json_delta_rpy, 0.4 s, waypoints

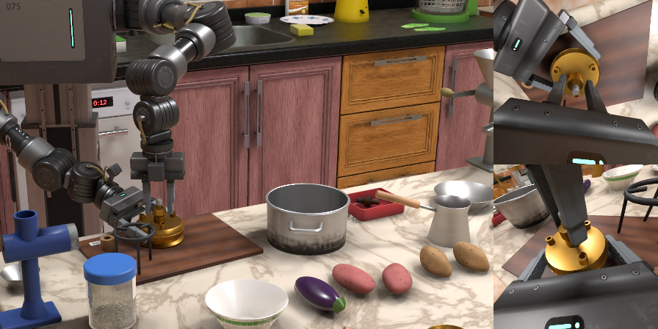R 606 287 39, 54 77 -32, 82 -57 0, 105. L 608 291 85, 0 0 -100, 10 99 0, 37. Camera 2256 312 759, -94 10 -33, 10 100 1

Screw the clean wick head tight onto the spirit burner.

{"right": {"position": {"x": -0.3, "y": 0.0, "z": 0.2}, "rotation": {"roll": -0.1, "pitch": 0.1, "yaw": 0.2}, "grip": 0.86}, "left": {"position": {"x": 0.0, "y": 0.1, "z": -0.8}, "rotation": {"roll": 0.0, "pitch": 0.1, "yaw": 33.0}}}
